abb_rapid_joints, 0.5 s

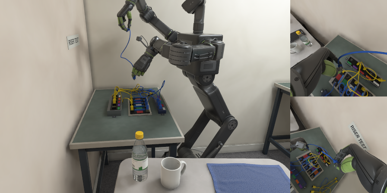R joints 133 28 -90 82 106 -97 42, 457 -102 525, -18 -9 -98, 95 23 -19, 4, tips 15 37 124, 24 56 125, 6 55 126, -10 43 56, -22 42 51. L joints 92 33 -85 126 -122 96 -29, 453 50 268, 24 -51 -82, -66 -71 25, 0, tips 15 -36 124, 16 -55 125, 6 -44 64, -10 -41 57, -22 -41 52. Torso joints 456. Base. Camera 695 1154 553, -25 -90 -35, -96 27 -1
T_ROB_R: MoveAbsJ [132.7,27.7,-90.0,81.8,105.9,-96.7,42.0], vmax, fine, tool0;
T_ROB_R: g_MoveTo 4.0;
T_ROB_R: Set_thumb [15.4,36.6,124.3];
T_ROB_R: Set_index [24.1,56.0,125.0];
T_ROB_R: Set_middle [6.1,55.2,125.8];
T_ROB_R: Set_ring [-10.0,42.8,55.9];
T_ROB_R: Set_little [-21.8,41.8,50.8];
T_ROB_L: MoveAbsJ [92.3,33.2,-85.3,125.6,-121.5,95.5,-29.3], vmax, fine, tool0;
T_ROB_L: g_MoveTo 0.0;
T_ROB_L: Set_thumb [15.0,-35.7,124.0];
T_ROB_L: Set_index [16.2,-54.7,125.4];
T_ROB_L: Set_middle [6.4,-43.6,64.2];
T_ROB_L: Set_ring [-10.3,-41.4,57.1];
T_ROB_L: Set_little [-21.7,-41.2,51.7];
Set_torso [456.0];
Set_base [0.0,0.0,0.0];

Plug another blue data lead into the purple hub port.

T_ROB_R: MoveAbsJ [116.0,35.1,-90.0,83.3,118.3,-98.6,32.3], vmax, fine, tool0;
T_ROB_R: g_MoveTo 0.0;
T_ROB_R: Set_thumb [16.1,53.4,118.4];
T_ROB_R: Set_index [22.2,48.2,122.1];
T_ROB_R: Set_middle [5.6,46.8,122.0];
T_ROB_R: Set_ring [-10.2,43.1,55.8];
T_ROB_R: Set_little [-21.4,41.8,50.7];
T_ROB_L: MoveAbsJ [88.2,37.3,-73.3,136.4,-108.2,99.7,8.1], vmax, fine, tool0;
T_ROB_L: Set_thumb [16.5,-46.7,120.5];
T_ROB_L: Set_index [17.7,-43.5,121.3];
T_ROB_L: Set_middle [6.4,-44.6,62.6];
T_ROB_L: Set_ring [-10.2,-42.3,56.3];
T_ROB_L: Set_little [-21.4,-41.6,51.2];
Set_base [-0.1,0.0,0.0];
